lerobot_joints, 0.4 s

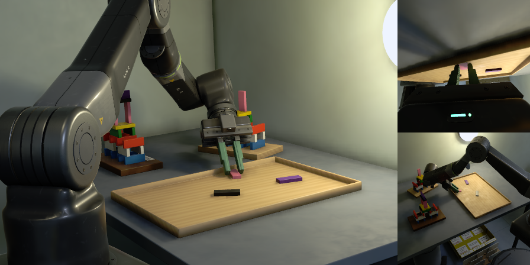R joints -34 70 50 -18 101 -23, 585 199 822, -35 -61 -71, 87 -49 0, 19. Torso joints 415. Camera -334 -836 1194, 61 76 -20, 77 -63 -5
{"j1.pos": -34.3, "j2.pos": 70.2, "j3.pos": 49.9, "j4.pos": -18.5, "j5.pos": 100.9, "j6.pos": -22.7, "grip.pos": 17, "t1.pos": 414.9}

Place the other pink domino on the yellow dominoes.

{"j1.pos": -34.2, "j2.pos": 69.7, "j3.pos": 49.9, "j4.pos": -18.5, "j5.pos": 101.5, "j6.pos": -22.9, "grip.pos": 11, "t1.pos": 415.0}
